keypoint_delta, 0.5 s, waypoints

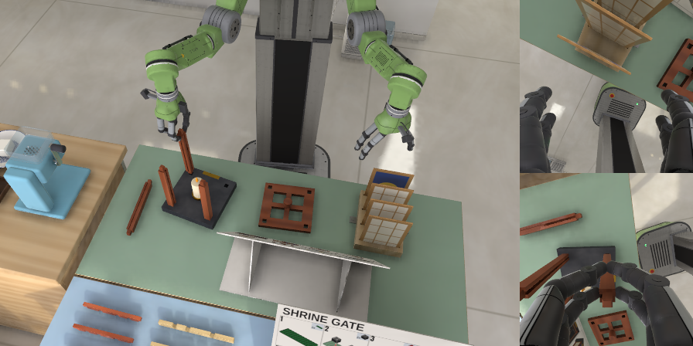R -250 1027 914, 0 100 0, 39 1 92, 0, tips 18 -5 146, 18 8 146, -18 17 147, -18 -15 147. L 365 1020 849, 0 100 0, -97 0 -23, 126, tips 18 74 147, 18 -74 147, -18 -74 147, -18 74 147. Base. Camera 2031, 0 80 59, 100 0 0

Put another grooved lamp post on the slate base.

R503517499500499499500499499t500503500i500495499m500494498r500506498 L499500500 B500500500
